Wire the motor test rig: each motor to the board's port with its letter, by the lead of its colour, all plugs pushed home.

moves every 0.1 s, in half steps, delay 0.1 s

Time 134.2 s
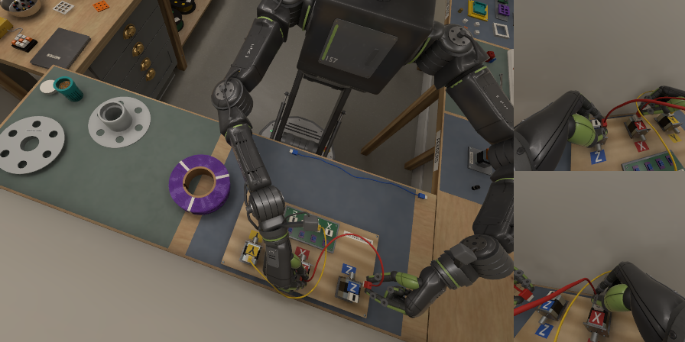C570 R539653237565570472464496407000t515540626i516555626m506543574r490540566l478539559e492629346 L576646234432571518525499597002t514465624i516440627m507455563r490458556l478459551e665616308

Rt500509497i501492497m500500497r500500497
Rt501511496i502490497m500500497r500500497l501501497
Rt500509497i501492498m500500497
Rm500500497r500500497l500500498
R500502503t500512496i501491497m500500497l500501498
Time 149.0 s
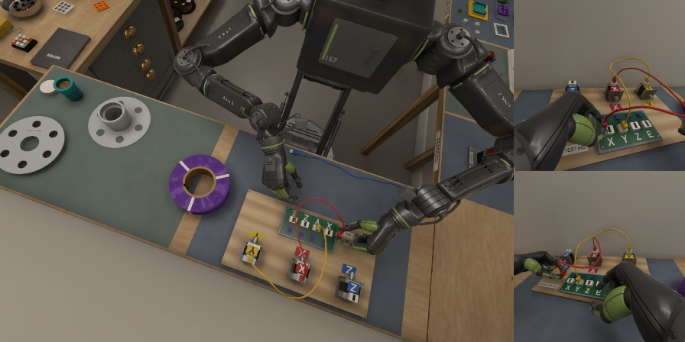C570 R539657293566570471464495407014t515527624i515567625m506543574r490540566l479539560e462640382 L570663265432571517524500597002t513465625i515440627m507455563r490457556l478459551e676620315

R499500502
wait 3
L502498501
R500500500
hold
hold
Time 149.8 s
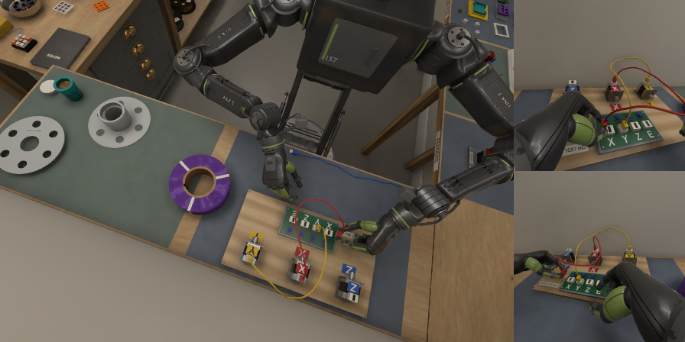C570 R539657293566570472464495407014t515527624i515567625m506543574r490540566l479539560e462640383 L570663265432571517524500597002t513465625i515440627m507455563r490457556l478459551e676620315

hold
L488500505
L477502509
L478506510500502500500
L485506508
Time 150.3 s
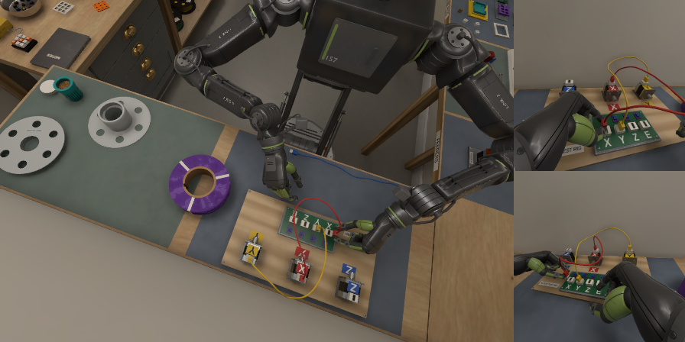C570 R539657293566570472464495407014t515527624i515567625m506543574r490540566l479539560e462640383 L567664266432571517524500597002t513465625i515440627m507455563r490457556l478459551e675621314

hold
hold
hold
L499500502
L499502502
